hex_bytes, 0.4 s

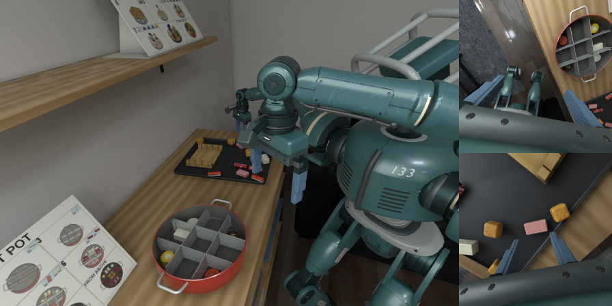R 29 630 1255, -8 100 -5, -54 0 84, 53. L 75 323 414, 0 100 0, -54 0 84, 110. Base. Camera 725, -3 52 85, 100 6 0

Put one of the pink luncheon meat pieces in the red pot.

7E58019637FD80282D662800800800800800800000800800800
